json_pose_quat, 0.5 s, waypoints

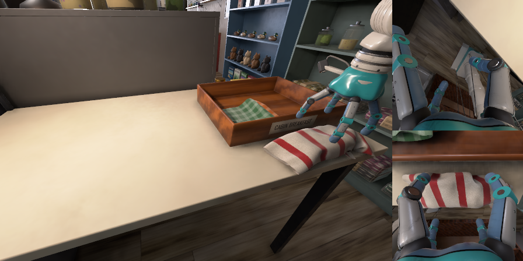R 251 -493 87, 7 -2 -100, -87 -50 -5, 119, tips 0 -66 123, 67 0 123, 0 66 124, -66 0 123. L 323 364 160, 1 -1 -100, 95 -32 1, 58, tips 0 35 123, 97 0 108, 0 -36 123, -96 0 108. Base. Head -31 35. Camera 151 -46 289, 69 -43 -58, -52 -85 0
{"right": {"position": [0.251, -0.493, 0.087], "rotation": [0.006, -0.864, 0.502, -0.034], "gripper": 0.119, "thumb": [0.000, -0.066, 0.123], "index": [0.067, 0.000, 0.123], "middle": [0.000, 0.066, 0.124], "ring": [-0.066, 0.000, 0.123]}, "left": {"position": [0.323, 0.364, 0.160], "rotation": [0.008, 0.812, 0.583, -0.001], "gripper": 0.058, "thumb": [0.000, 0.035, 0.123], "index": [0.097, 0.000, 0.108], "middle": [0.000, -0.036, 0.123], "ring": [-0.096, 0.000, 0.108]}, "base": [0.000, 0.000, 0.000], "head": [-0.549, 0.618]}

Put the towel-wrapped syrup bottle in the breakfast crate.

{"right": {"position": [0.252, -0.493, 0.081], "rotation": [0.007, -0.864, 0.502, -0.035]}, "left": {"index": [0.096, 0.000, 0.109], "ring": [-0.096, 0.000, 0.109]}, "base": [0.000, 0.000, 0.001]}
